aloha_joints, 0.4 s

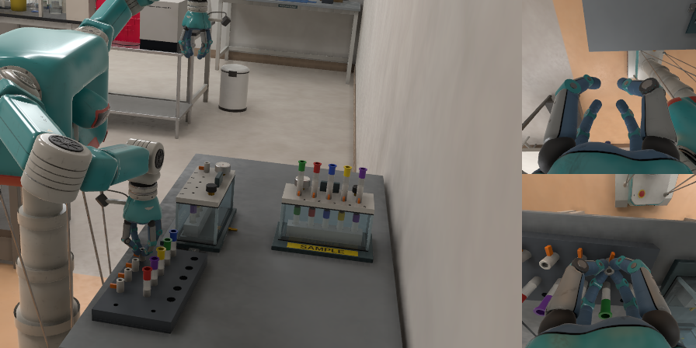R joints 58 71 -73 135 -108 79 -146, 311 -268 874, 0 -1 -100, 73 68 0, 8, tips 0 -10 122, 10 0 122, 0 11 121, -11 0 122. L joints 78 106 -50 114 -63 106 -17, 321 439 1169, -1 0 -100, 62 -78 0, 36, tips 0 25 123, 25 0 123, 0 -25 123, -25 0 123. Torso joints 459. Base. Camera 564 -1541 1555, -1 93 -36, 100 4 8
[1.366, 1.845, -0.879, 1.998, -1.092, 1.844, -0.305, 0.29, 0.000, 0.025, 0.123, 0.025, 0.000, 0.123, 0.000, -0.025, 0.123, -0.025, 0.000, 0.123, 1.009, 1.237, -1.279, 2.351, -1.878, 1.383, -2.544, 0.06, 0.000, -0.010, 0.122, 0.010, 0.000, 0.122, 0.000, 0.011, 0.121, -0.011, 0.000, 0.122, 0.459, 0.000, 0.000, 0.000]

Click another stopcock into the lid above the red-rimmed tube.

[1.365, 1.844, -0.879, 1.997, -1.093, 1.843, -0.306, 0.29, 0.000, 0.025, 0.123, 0.024, 0.000, 0.123, 0.000, -0.025, 0.123, -0.024, 0.000, 0.123, 1.133, 1.252, -1.191, 2.387, -1.697, 1.469, -2.523, 0.00, 0.000, 0.009, 0.109, -0.018, 0.000, 0.100, 0.000, -0.016, 0.103, 0.016, 0.000, 0.102, 0.459, 0.000, 0.000, 0.000]
